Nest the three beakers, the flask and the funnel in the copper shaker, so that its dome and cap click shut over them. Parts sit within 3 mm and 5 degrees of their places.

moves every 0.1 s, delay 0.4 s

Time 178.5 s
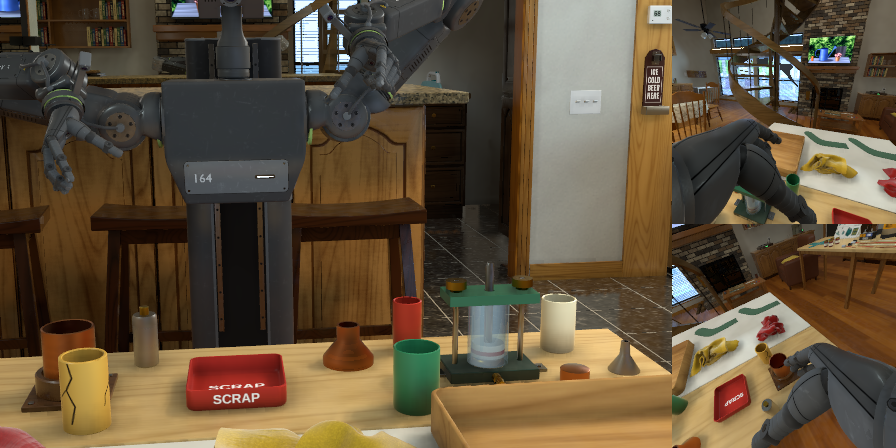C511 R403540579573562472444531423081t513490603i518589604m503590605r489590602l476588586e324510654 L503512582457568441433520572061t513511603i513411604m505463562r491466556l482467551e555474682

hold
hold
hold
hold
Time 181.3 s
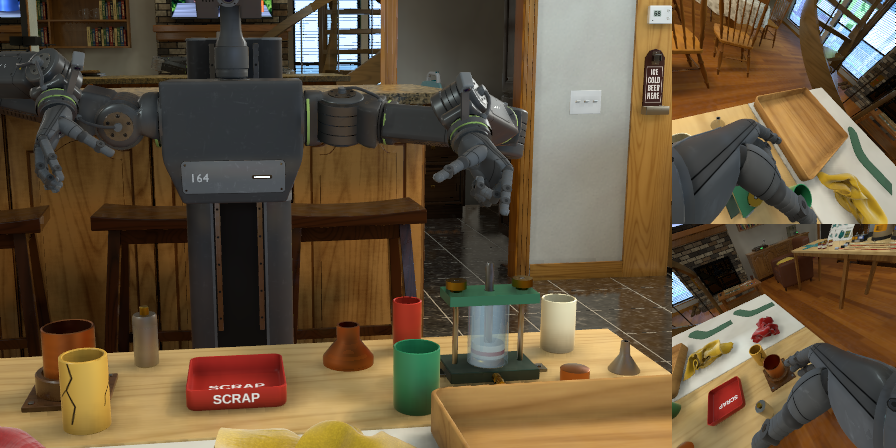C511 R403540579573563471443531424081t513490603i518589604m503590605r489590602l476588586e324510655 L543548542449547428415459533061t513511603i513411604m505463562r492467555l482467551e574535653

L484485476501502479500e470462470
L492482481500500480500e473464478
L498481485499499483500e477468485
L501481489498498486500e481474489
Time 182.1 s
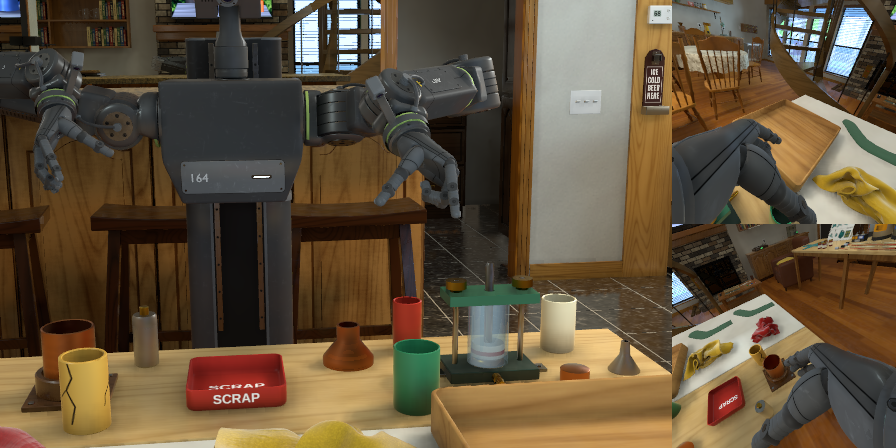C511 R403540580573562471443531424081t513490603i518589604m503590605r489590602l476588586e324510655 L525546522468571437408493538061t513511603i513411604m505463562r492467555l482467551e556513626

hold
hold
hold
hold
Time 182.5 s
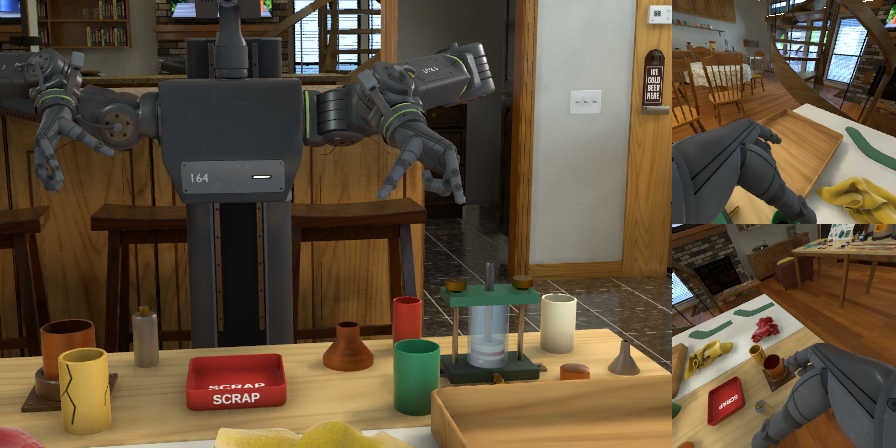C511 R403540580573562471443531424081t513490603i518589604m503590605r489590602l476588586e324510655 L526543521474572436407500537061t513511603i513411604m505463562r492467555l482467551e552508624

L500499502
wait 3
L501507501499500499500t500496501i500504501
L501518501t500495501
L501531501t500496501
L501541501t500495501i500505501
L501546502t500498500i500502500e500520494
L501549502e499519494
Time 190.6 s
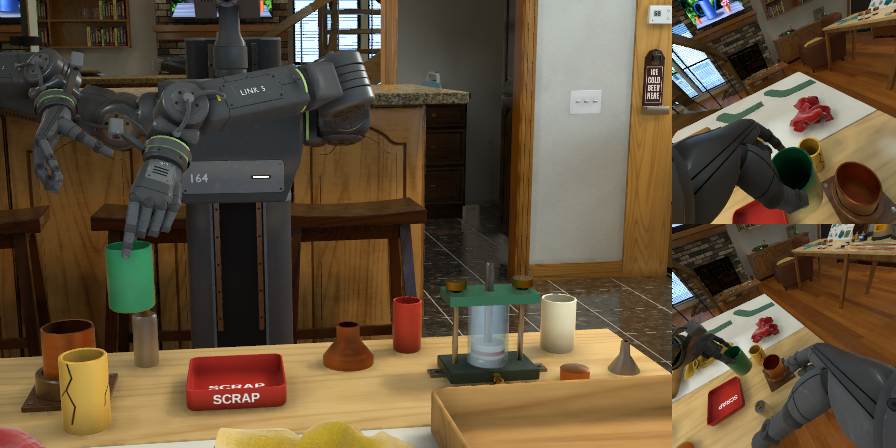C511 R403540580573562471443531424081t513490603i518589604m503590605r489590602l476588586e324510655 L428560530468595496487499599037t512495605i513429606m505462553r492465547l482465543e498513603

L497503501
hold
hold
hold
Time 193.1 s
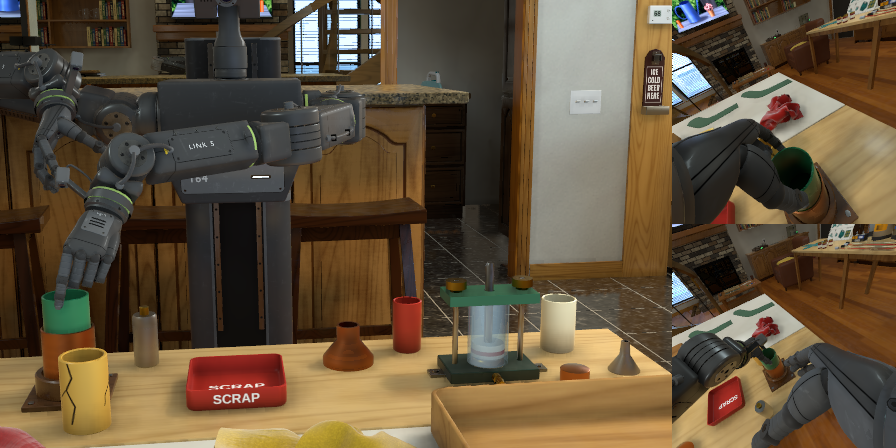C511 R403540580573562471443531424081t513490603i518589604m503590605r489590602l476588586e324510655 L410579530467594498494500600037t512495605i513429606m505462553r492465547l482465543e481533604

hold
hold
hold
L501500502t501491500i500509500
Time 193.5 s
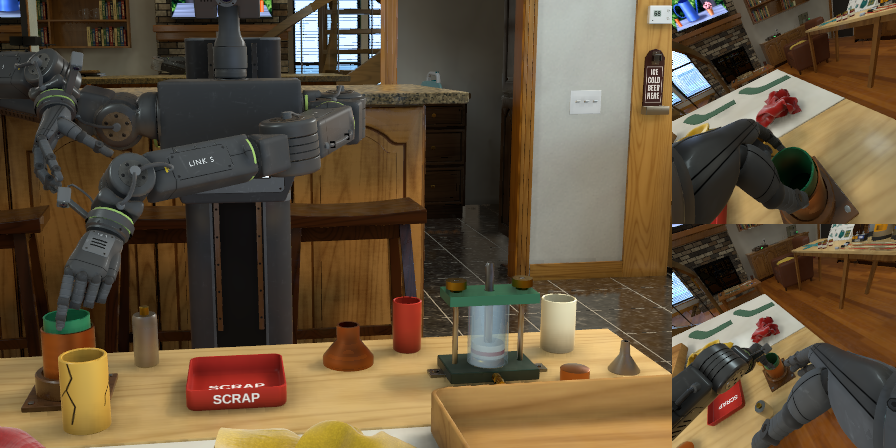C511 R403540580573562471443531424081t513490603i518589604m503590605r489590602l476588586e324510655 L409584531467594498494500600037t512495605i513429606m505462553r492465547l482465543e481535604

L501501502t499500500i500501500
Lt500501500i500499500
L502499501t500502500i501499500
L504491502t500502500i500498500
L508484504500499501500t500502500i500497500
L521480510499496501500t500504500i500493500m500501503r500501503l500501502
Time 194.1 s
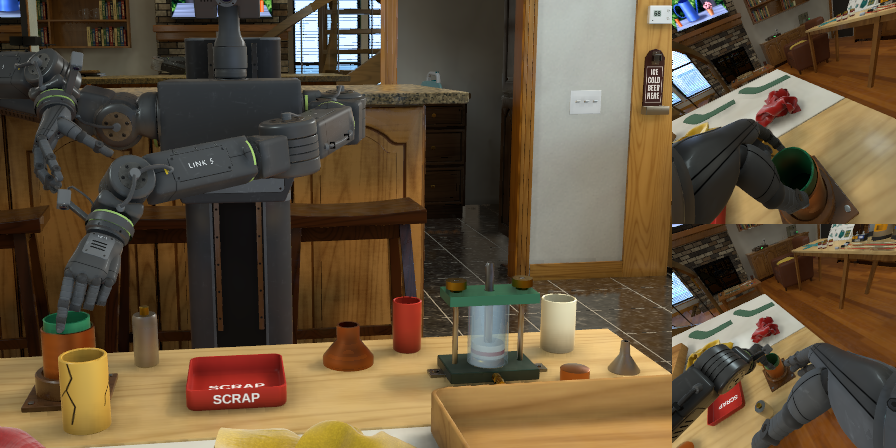C511 R403540580573562471443531424081t513490603i518589604m503590605r489590602l476588586e324510655 L409585531467594498494500600039t512496605i512428606m505462553r492465547l482465543e481536604

L537481517498493502500m500500505l501502503
L555484524498490503500m500500505r500501506l500502505
L568487529497488504500m500500505l500501502
L576490532497486504500m500501504l500500501
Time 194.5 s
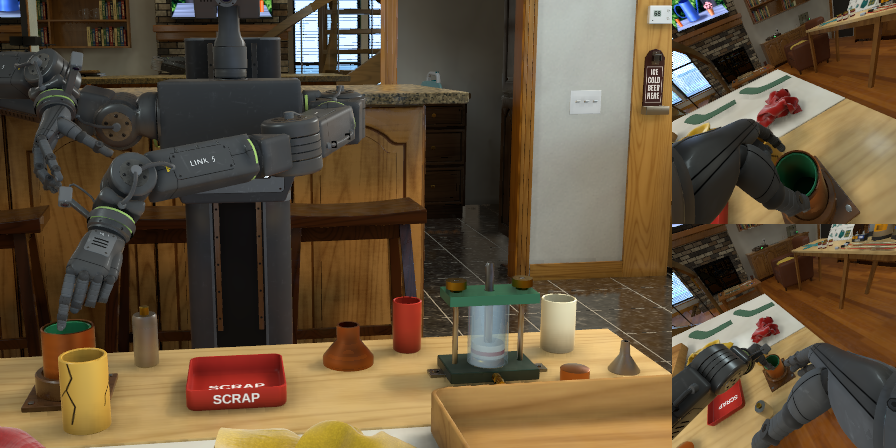C511 R403540580573562471443531424081t513490603i518589604m503590605r489590602l476588586e324510655 L410583531467594498493500600042t512498605i513426606m505462553r492465547l482465543e483535604

L580492532497484504500m500501504r500500502l500500501
L581494531497483504500r500500502e574499518
L581496530497482504500e571496524
L581497529496481505500l501500502e567489529
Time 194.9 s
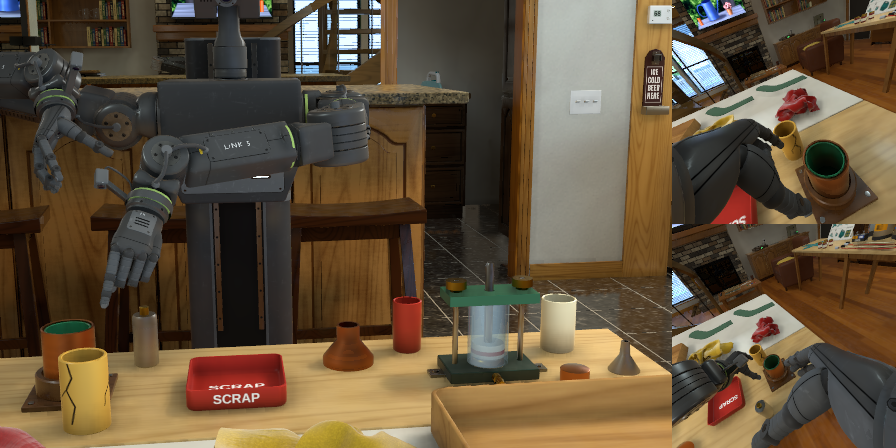C511 R403540580573562471443531423081t513490603i518589604m503590605r489590602l476588586e324510655 L429577538464593490481503598048t512502605i513420606m505463559r492466553l482467547e511531602

L582499529496480505500e561479533
L582500528496480505500e557484537
L582501527496479505500l500500501e556493542
L582501526496479505500e552503546
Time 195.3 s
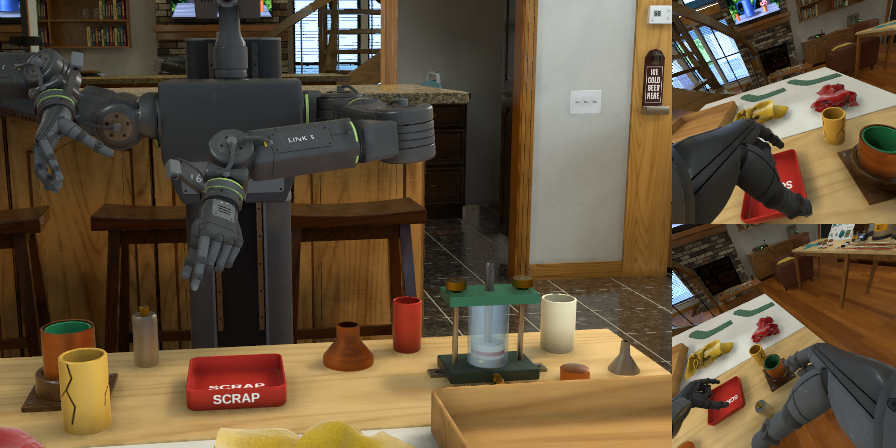C511 R403540580573562471443531423081t513490603i518589604m503590605r489590602l476588586e324510655 L455575548463590479462506592048t512502605i513420606m505464562r492466555l482467548e536530609

L582501525496478505500e549506550
L582503524495478505500e545508554
L582503523495478505500e542509558
L583504522495478505500e536508561
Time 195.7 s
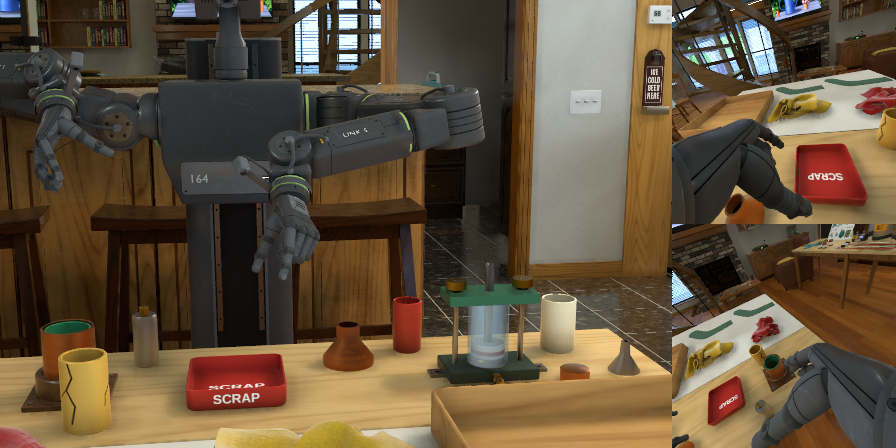C511 R403540580573562471443531423081t513490603i518589604m503590605r489590602l476588586e324510655 L479575556463587467444508582048t512502605i513420606m505464562r492466555l482467550e551526619

L583505521495478505500e531507562
L582506520496479505500
L582506519496480505500
L582506517496481505500
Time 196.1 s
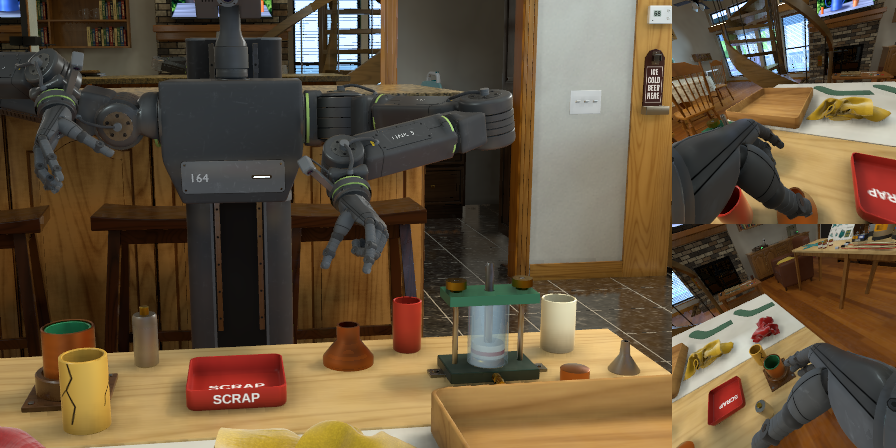C511 R403540580573562471443531423081t513490603i518589604m503590605r489590602l476588586e324510655 L510576564469582451423508563048t512502605i513420606m505464562r492466555l482467550e570529642

L582508517496481504500
L582509516496482504500
L581511515496483503500
L577512513496485503500
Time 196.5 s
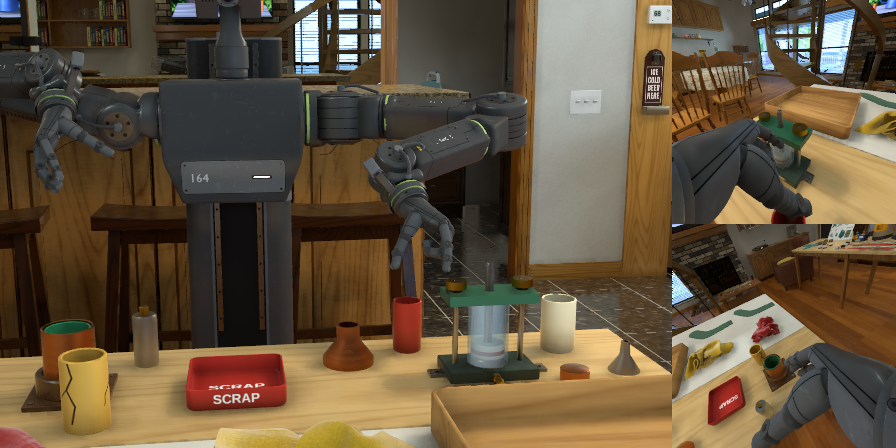C511 R403540580573562471443531423081t513490603i518589604m503590605r489590602l476588586e324510655 L534577570475578442411505545048t512502605i513420606m505464562r492466555l482467550e576531658

L570514511497487502500
L555515508498490502500
L539514506498493501500
L522510504499496501500
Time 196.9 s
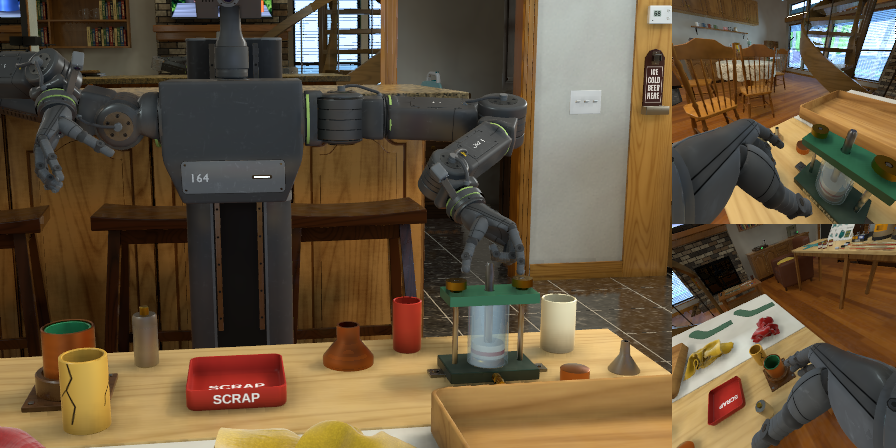C511 R403540580573562471443531423081t513490603i518589604m503590605r489590602l476588586e324510655 L565581575485573433403502523048t512502605i513420606m505464562r492466555l482467550e579532678

hold
hold
hold
L499499500
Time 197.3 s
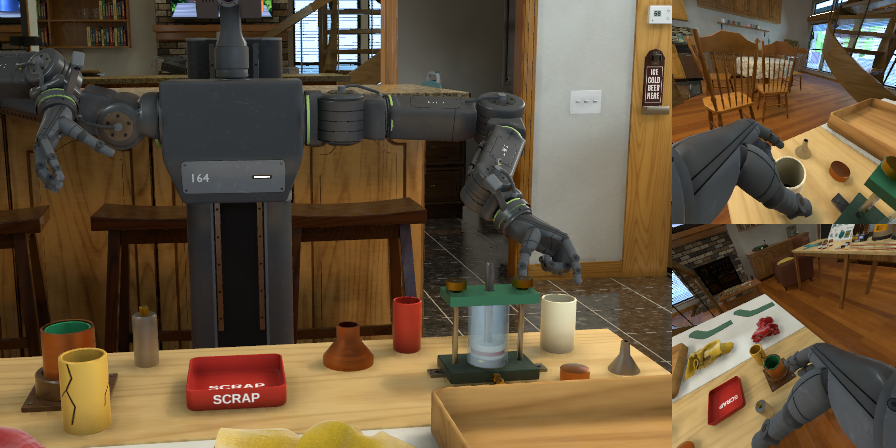C511 R403540580573562471443531424081t513490603i518589604m503590605r489590602l476588586e324510655 L583585577491571430401500513048t512502605i513420606m505464562r492466555l482467550e578532681

hold
L499503498
L498509494500501499500
L497513492
L497514493
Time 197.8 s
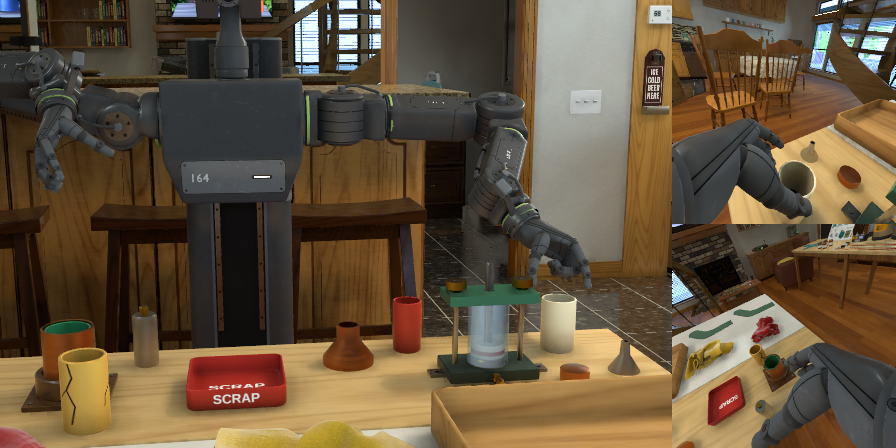C511 R403540580573562471443531424081t513490603i518589604m503590605r489590602l476588586e324510655 L585587578492571430401499511048t512502605i513420606m505464562r492466555l482467550e578532681

L498511496
hold
L499502500
hold
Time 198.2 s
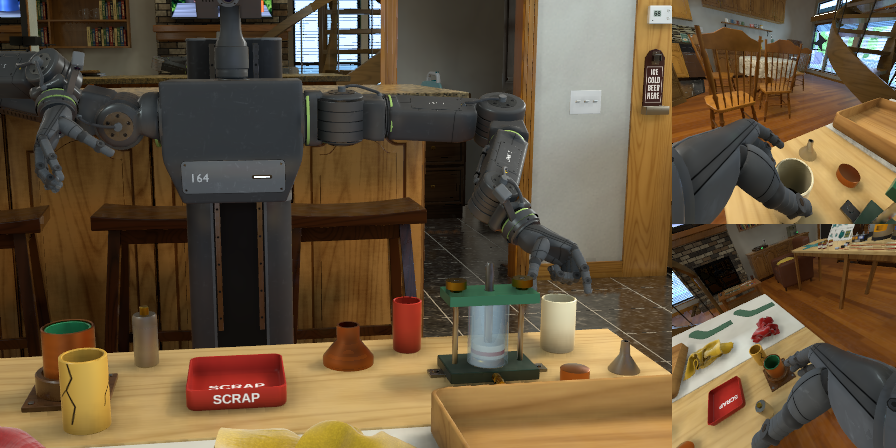C511 R403540580573562471443531424081t513490603i518589604m503590605r489590602l476588586e324510655 L585589576492571430401500512048t512502605i513420606m505464562r492466555l482467550e579532679

hold
hold
hold
L499499501
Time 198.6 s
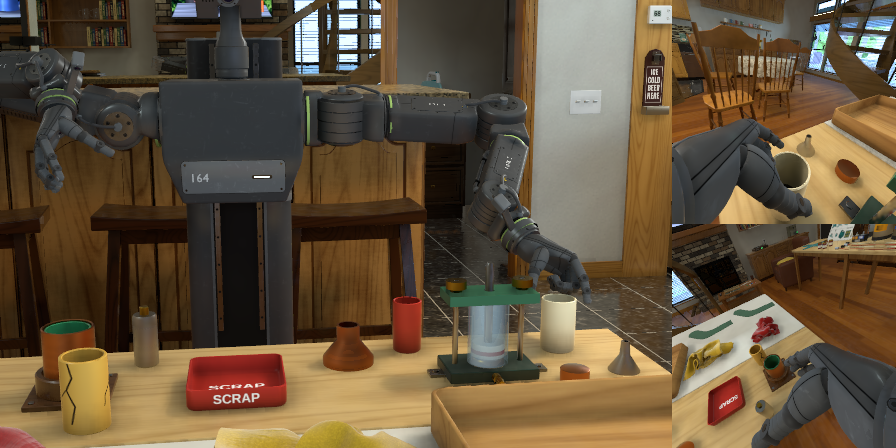C511 R403540580573562471443531424081t513490603i518589604m503590605r489590602l476588586e324510655 L584592575492571430401500512048t512502605i513420606m505464562r492466555l482467550e578533676

L498499501
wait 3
L499499499t500498500i500502500
L499500498t500492500i500507500
Lt500489500i500511500
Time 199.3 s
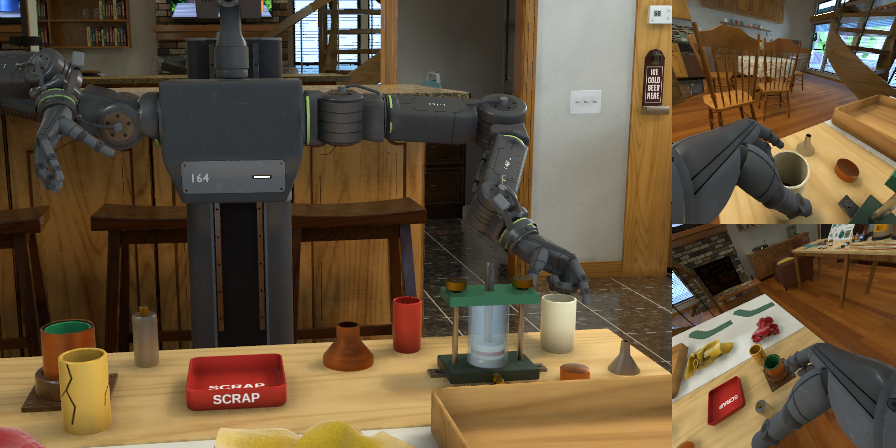C511 R403540580573562471443531424081t513490603i518589604m503590605r489590602l476588586e324510655 L584592575492571430401500512048t512502605i513420606m505464562r492466555l482467550e578533676

Lt500489500i499511500
Lt500490500i499510500
L500499501t500496500i500502500
Li501505500l500500499
Lt501491499i502511499m500500498r500500498l500500498
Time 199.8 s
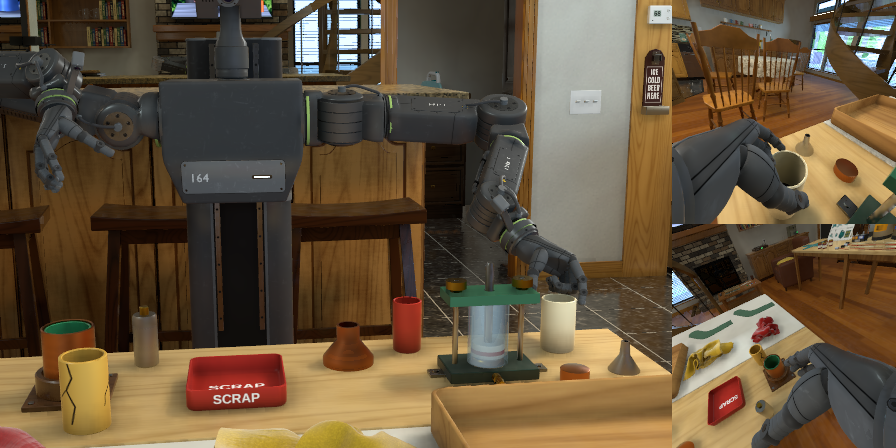C511 R403540580573562471443531424081t513490603i518589604m503590605r489590602l476588586e324510655 L584592574492571430401500512035t512494605i513428606m505464562r492466555l482467550e578533676

L500495501t501485498i502517497m500500497
L499488501r500500497l501500498
L495477501499501500500t501482498i501518497m500500497l501499498
L488466500499503500500i501517497m500500497r500500498
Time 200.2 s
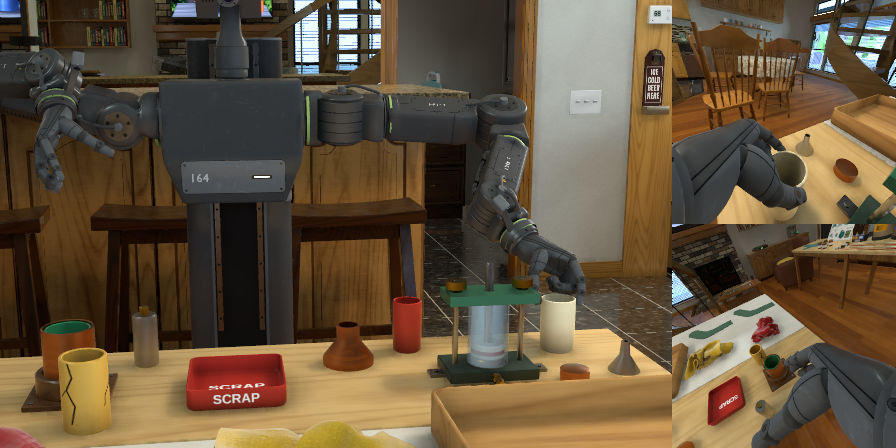C511 R403540580573562471443531424081t513490603i518589604m503590605r489590602l476588586e324510655 L584592574492571430401500512031t512491605i513431606m505464562r492466555l482467549e578533676

L475458499499506500500r500500498l500500498
L457456497500509500500m500500497r500500498l500500498
L442458495500511500500
L432464493500513500500m500500498r500500498l500500498
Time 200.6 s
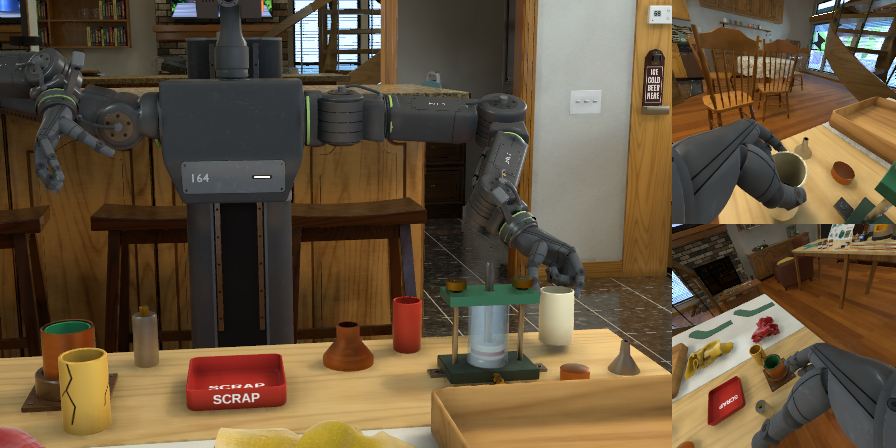C511 R403540580573562471443531424081t513490603i518589604m503590605r489590602l476588586e324510655 L583586574491571430401500513030t512491605i513433605m505464558r492466552l483466547e579532678

L426470491500514500500m500500498r500500498
Re500500500 L423475490500515500500e498495467
L423480489500516500500
L423482488500516500500t502482497m500499499r499499499l500499499
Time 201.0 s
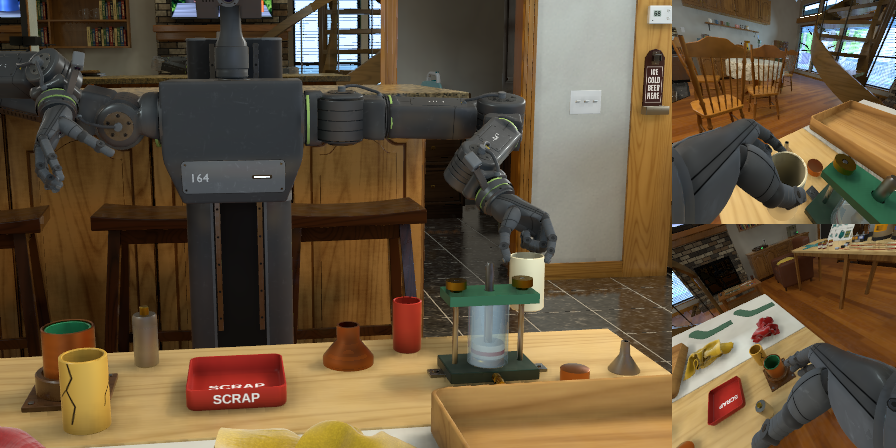C511 R403540580573562471443531424081t513490603i518589604m503590605r489590602l476588586e324510655 L569574573484571431403500522030t512491605i513433605m505463555r492466550l482466545e579531678

L422485487500517500500
L422487486500517500500
L421488485500518500500e482492446
L422490485500518500500e478490446
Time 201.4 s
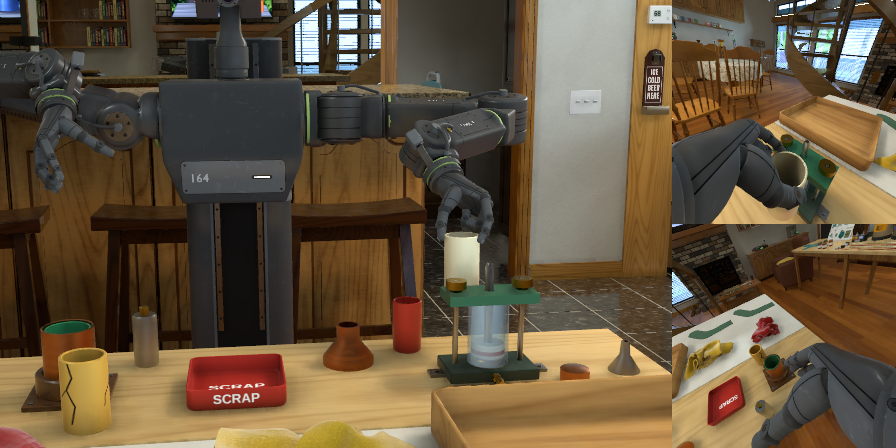C511 R403540580573562471443531424081t513490603i518589604m503590605r489590602l476588586e324510655 L543566569473571435408500539030t512491605i513433605m505463554r492466548l482467544e578530669

L422491484499518500500r500499499l500499500e472491445
L422493483499518500500e468493446
L422494481500519501500e465494449
L422495480500519501500e459495450
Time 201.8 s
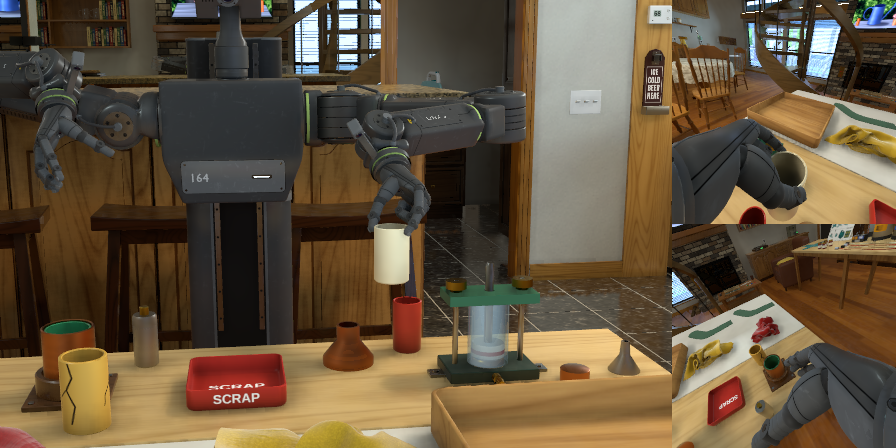C511 R403540580573562471443531424081t513490603i518589604m503590605r489590602l476588586e324510655 L516561564461571442417500556030t513490604i513433605m505462553r491465548l482466543e574528651

L422496480500518501500e456496453
L423497479500518500500e453498456
L423498478499517500500e449498459
L423499477499517500500e446498463
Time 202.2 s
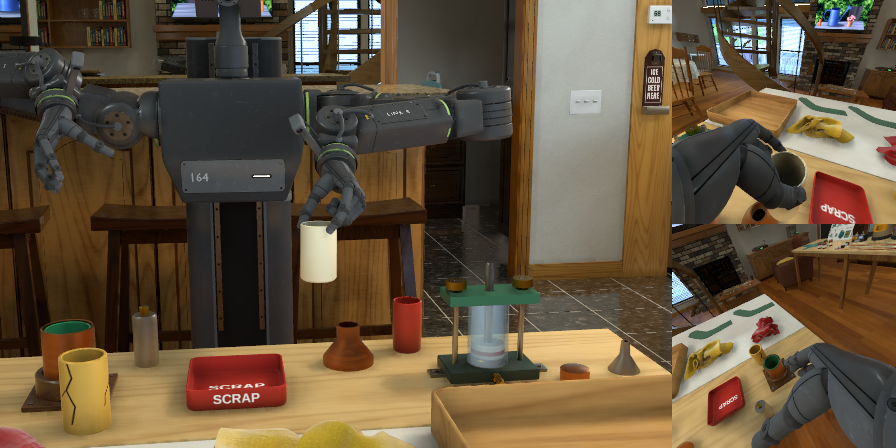C511 R403540580573562471443531424081t513490603i518589604m503590605r489590602l476588586e324510655 L489559557449571451431501572030t513491604i513433605m505462553r491465547l482465543e564525633

L424500476499516501500e444500467
L424501475500516501500e442503471
L425503474500515501500e437505474
L425505474499514501500e434509478
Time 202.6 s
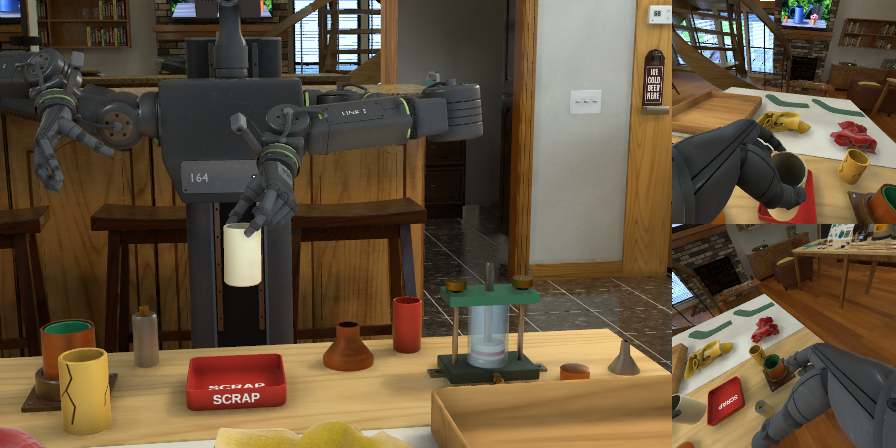C511 R403540580573562471443531424081t513490603i518589604m503590605r489590602l476588586e324510655 L459559549440572464449501586030t513491604i513433605m505462553r491465547l482465543e543523614

L428508474499512501500e432510483
L433510474499511501500e434512489
L445512477499508501500e440511494
L460512482499506501500
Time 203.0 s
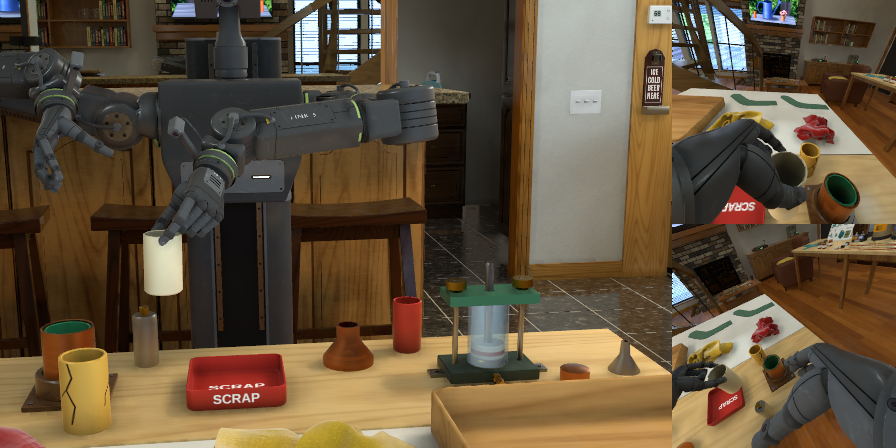C511 R403540579573562471443531424081t513490603i518589604m503590605r489590602l476588586e324510655 L433560540434572476466500594030t513491604i513433605m505462553r491465547l482465543e523524604

L476510489
L489506494
L497503498499500500500
hold
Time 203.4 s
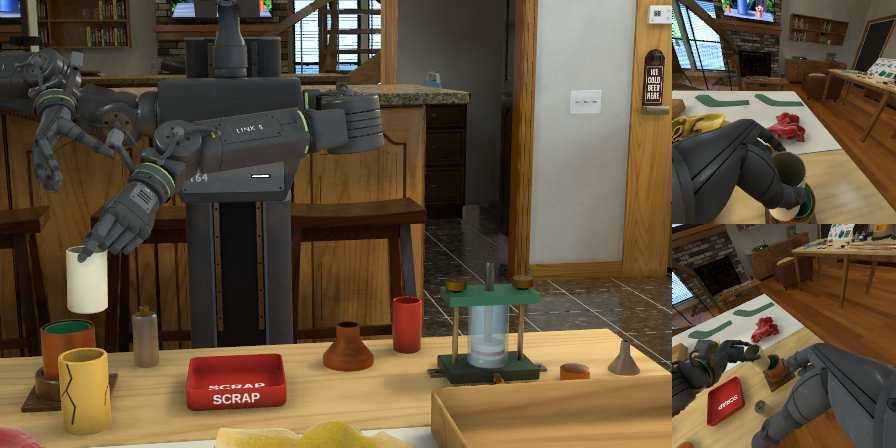C511 R403540579573562471443531424081t513490603i518589604m503590605r489590602l476588586e324510655 L412564533432571484476500597030t513491604i513433605m505462553r491465547l482465543e502527601

hold
Lt500482498r500499500
hold
hold
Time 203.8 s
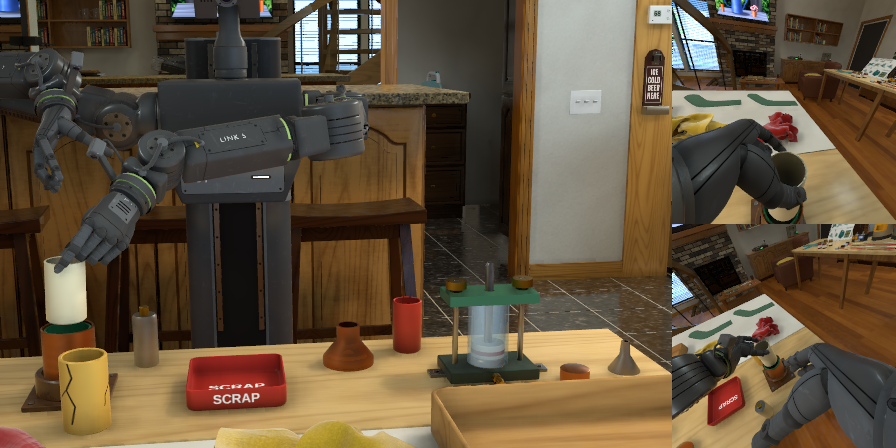C511 R403540580573562471443531424081t513490603i518589604m503590605r489590602l476588586e324510655 L409566531432571484478500597030t513491604i513433605m505462553r491465547l482465543e498529601

L502499501
L503499501
hold
hold
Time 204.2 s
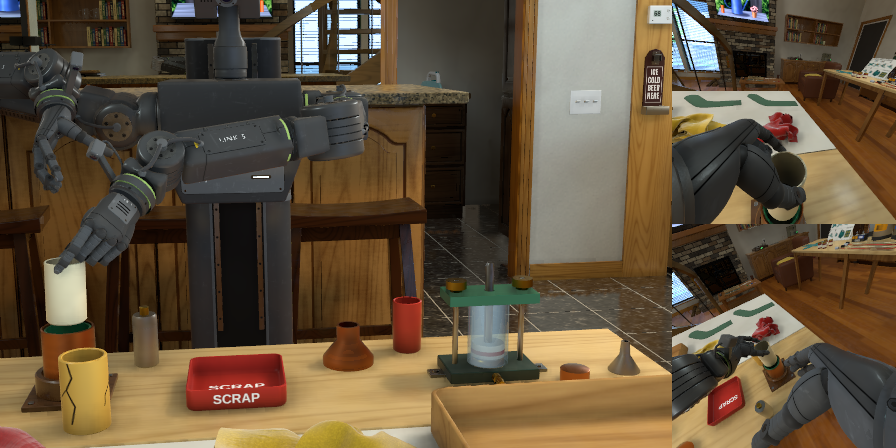C511 R403540580573562471443531424081t513490603i518589604m503590605r489590602l476588586e324510655 L409566531432571484478501597030t512491604i513433605m505462553r492464547l482465543e498529601

hold
L499501501502500499500
L498503501503500498500e492506501
L498506501e492510500
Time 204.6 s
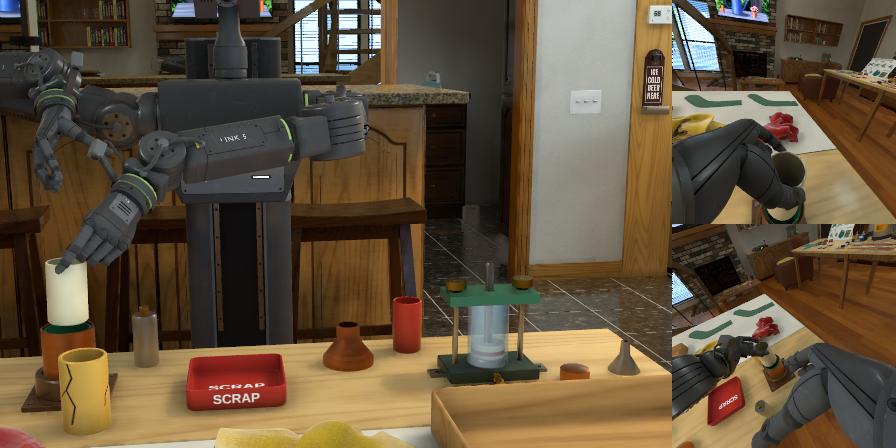C511 R403540580573562471443531424081t513490603i518589604m503590605r489590602l476588586e324510655 L410566531432571484478501597030t511491604i513433605m505462553r492464547l482465543e499529601

L499509501e494513500
L501514501t503482498e498515501
L501517501e497518501
L501522501e497523502
L501525501500500500500
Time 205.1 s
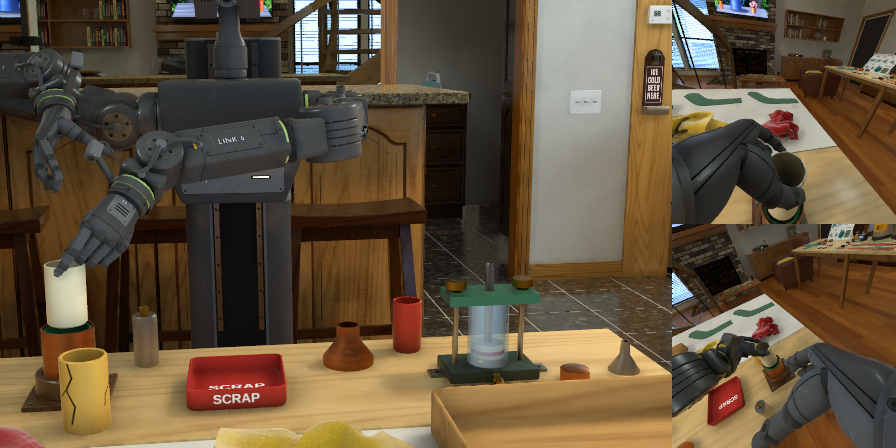C511 R403540580573562471443531424081t513490603i518589604m503590605r489590602l476588586e324510655 L409567531433573486478499597030t511491604i513433605m505462553r492464547l482465543e497530601

L501525501
L501523501
L501521501
L501518501
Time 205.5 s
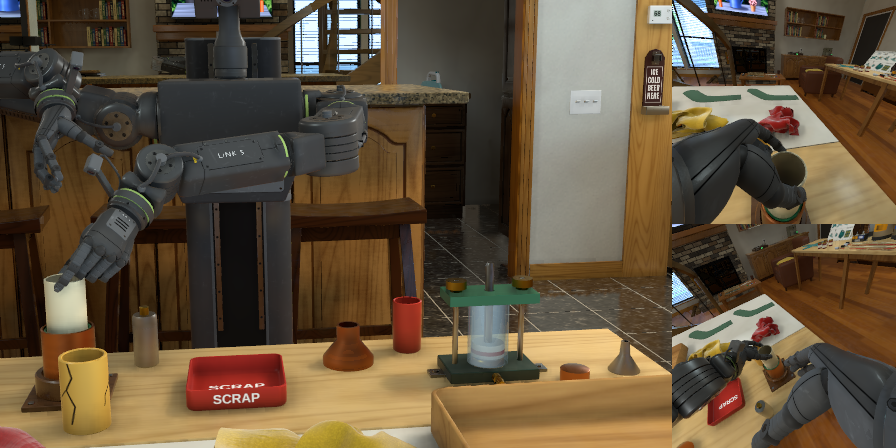C511 R403540580573562471443531424081t513490603i518589604m503590605r489590602l476588586e324510655 L409574531433573486478498597030t513491605i513433605m505462553r492464547l482465543e496538602

L501512502
hold
hold
L501500501
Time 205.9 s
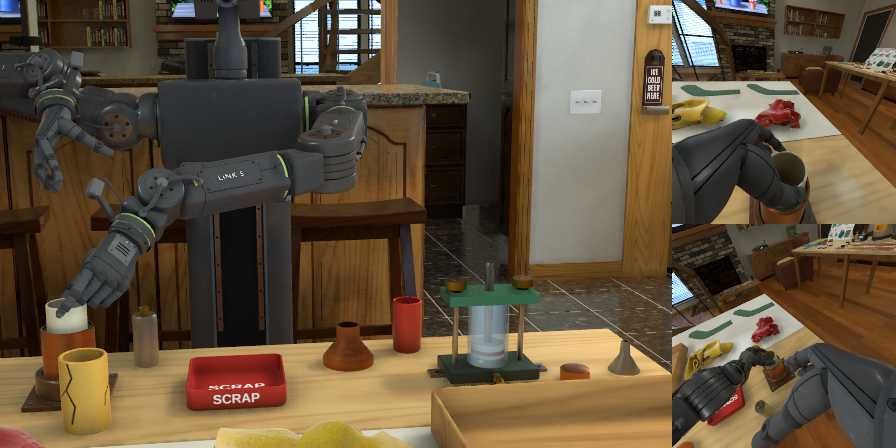C511 R403540580573562471443531424081t513490603i518589604m503590605r489590602l476588586e324510655 L409582531433573486478498597030t513491605i513433605m505462553r492464547l482465543e495543602

hold
hold
L501500501t500491499i501509499
L501501501t499500500i500501500
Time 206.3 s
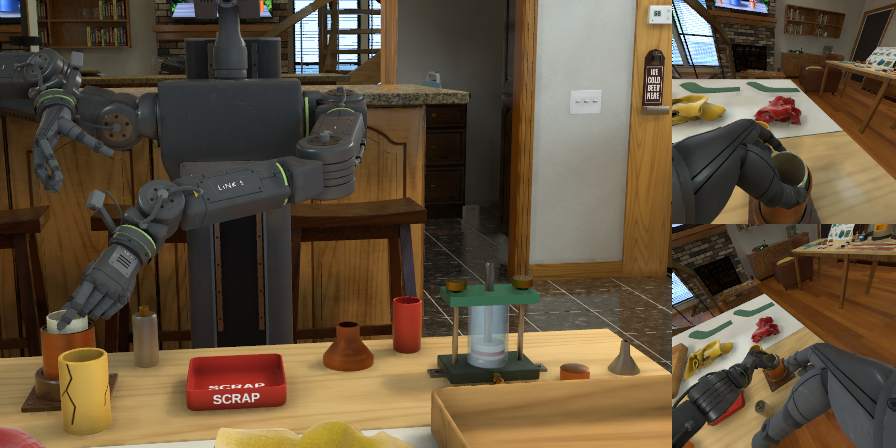C511 R403540580573562471443531424081t513490603i518589604m503590605r489590602l476588586e324510655 L409585531433573486478498597030t513491605i513433605m505462553r492464547l482465543e495544603

Lt500501500i500499500
L501499502t500501500i500498500
L504493503t501502500i500498500
L509488504t501502500i500498500
L522484509500498500500t500506500i500493500m500501503r500502502l500502502
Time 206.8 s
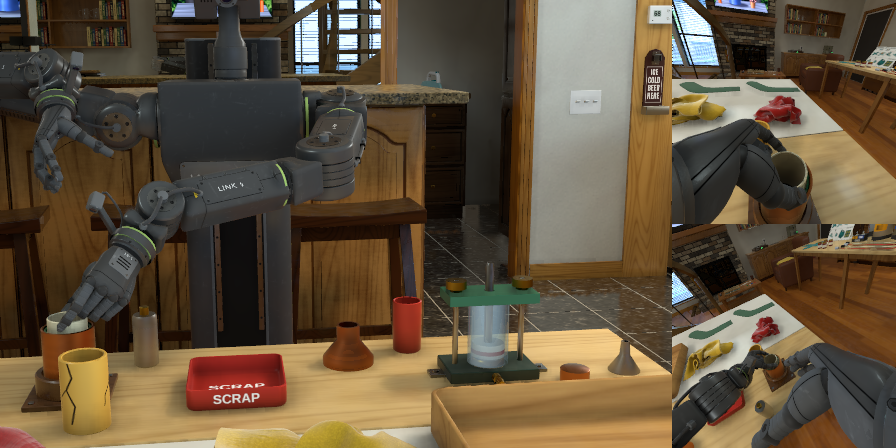C511 R403540580573562471443531424081t513490603i518589604m503590605r489590602l476588586e324510655 L409585531433573486478498597033t512492604i513432605m505462553r492464547l482465543e495544603

L538484515500497500500t500505500m500500505r500502503l500501502e545490499
L556485522500495500500m500500505r500502505l500502504
L570487527500494500500t500501500m500500505
L577490530500493500500m500500504e577496516
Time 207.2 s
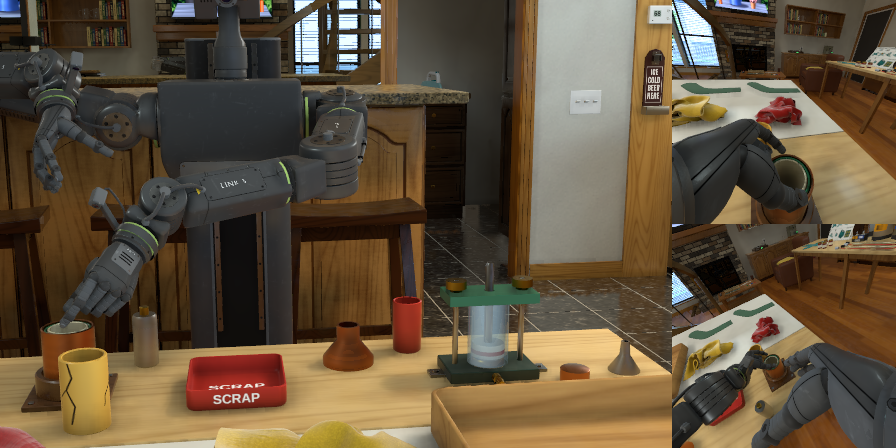C511 R403540580573562471443531424081t513490603i518589604m503590605r489590602l476588586e324510655 L411582532433573486477498597037t513495605i512428605m505463553r492464547l482465543e499543602

L580493531500492500500m500500504r500500502l501500501e576497523
L581496532500492500500m500500502l501500501e572498529
L581499532500491500500r500500502l501500501e570499536
L581501532500491500500r500500502l500500501e565499541
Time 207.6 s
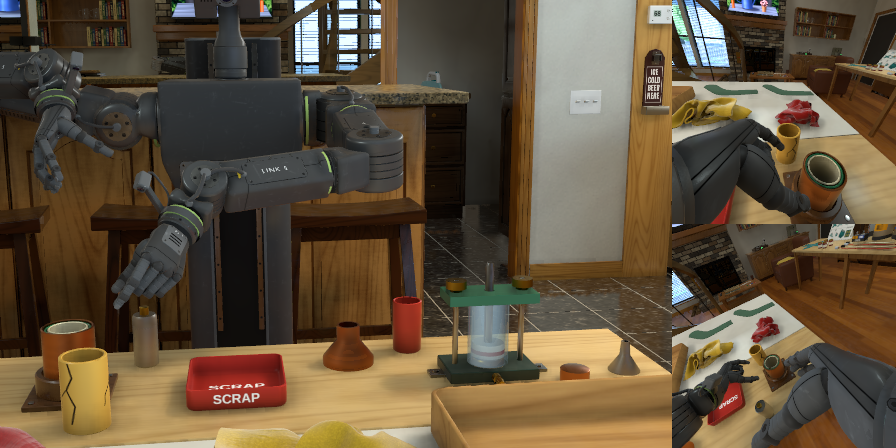C511 R403540580573562471443531423081t513490603i518589604m503590605r489590602l476588586e324510655 L432578539434573481470499595042t513498605i513424605m505463560r492466552l481467547e522541605

L581503532500490500500l500500501e562499547
L581504532500490500500l500500502e559497553
L581506532500490499500r500500501e555495558
L581507532501491499500e549495563
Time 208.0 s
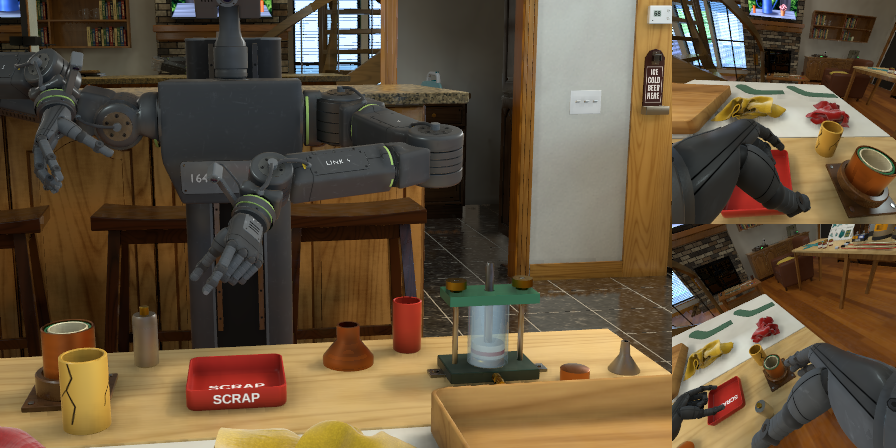C511 R403540580573562471443531423081t513490603i518589604m503590605r489590602l476588586e324510655 L456577548436572474462499592042t513498605i513424605m505463562r492466554l482467548e540541612

L581508532501491499500e544494568
L581509532500491500500e538492572
L580511532500491500500e531487572
L576512530500492500500e524487570
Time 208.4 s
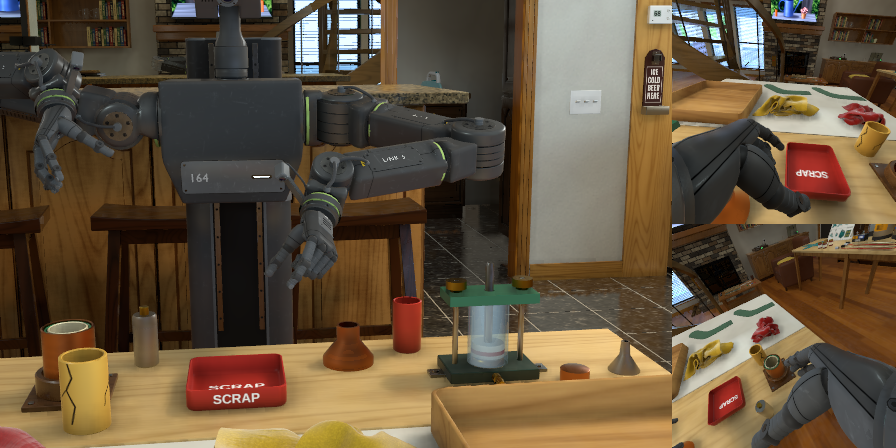C511 R403540580573562471443531423081t513490603i518589604m503590605r489590602l476588586e324510655 L486579560440572466450500587042t513498605i513424605m505463562r492466556l482467550e564540635

L570512528500493500500
L556512523
L540511517500497499500
L523508510
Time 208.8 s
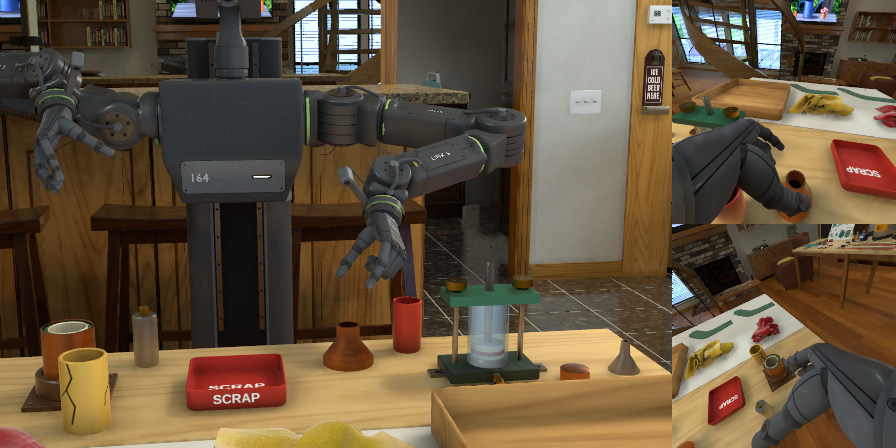C511 R403540580573562471443531423081t513490603i518589604m503590605r489590602l476588586e324510655 L510582569443572461443500582042t513498605i513424605m505463562r492466556l482467550e574537653

hold
hold
hold
hold
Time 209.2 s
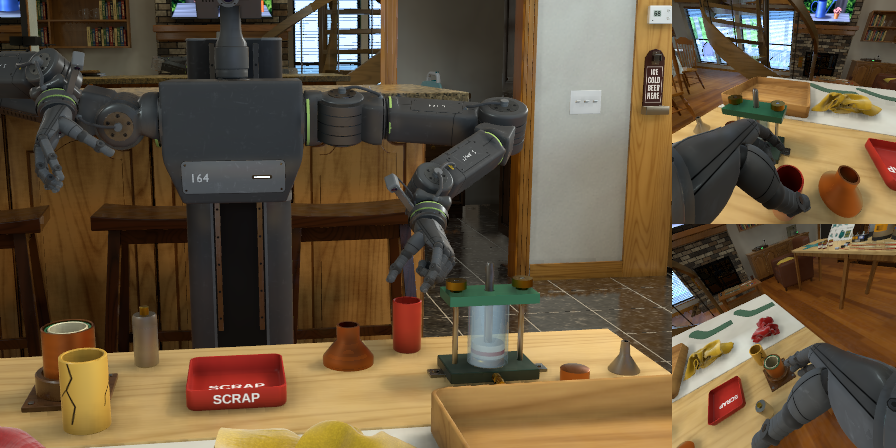C511 R403540580573562471443531423081t513490603i518589604m503590605r489590602l476588586e324510655 L528586576446573457438500579042t513498605i513424605m505463562r492466556l482467550e578534673

hold
hold
L499499500
L498499500
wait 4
